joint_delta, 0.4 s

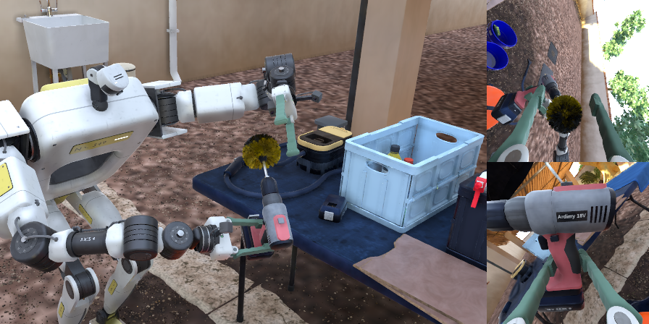R joints 109 12 -48 66 -41 8 -94, 845 96 151, 35 92 -15, 74 -37 -55, 43. L joints 144 52 -66 98 -50 4 -11, 787 206 379, 68 -66 -32, -4 -47 88, 96. Torso joints 168. Camera 1586 -753 849, -64 65 -40, 70 72 4

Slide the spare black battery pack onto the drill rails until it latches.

R519471457486543473426490 L580477434444409545349500
